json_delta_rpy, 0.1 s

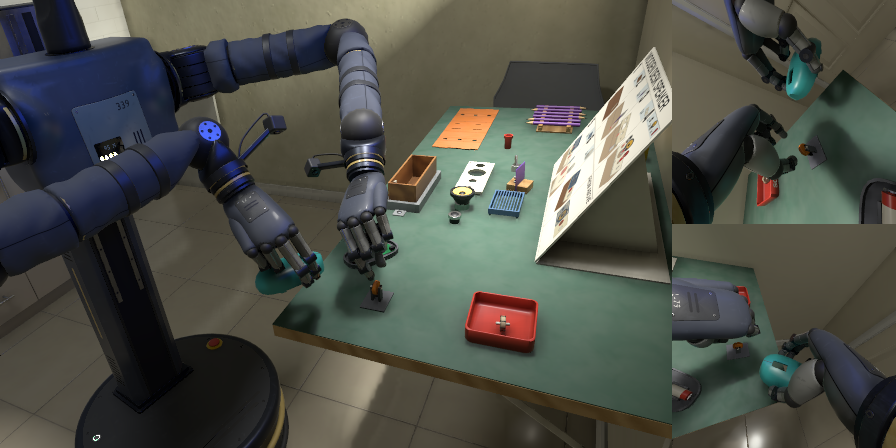R 532 -8 90, 13 29 -95, 91 -41 0, 50, tips 15 14 124, 24 77 125, 6 79 126, -10 43 56, -22 42 51. L 609 73 67, 42 -10 -90, -22 95 -20, 19, tips 15 -23 124, 15 -70 125, 7 -44 74, -10 -40 66, -22 -39 59. Camera 965 -441 491, -56 68 -49, 80 59 -9

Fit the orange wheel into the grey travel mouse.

{"right": {"grip": 0.36}, "left": {"position": {"x": -0.4, "y": -0.8, "z": -6.1}}}
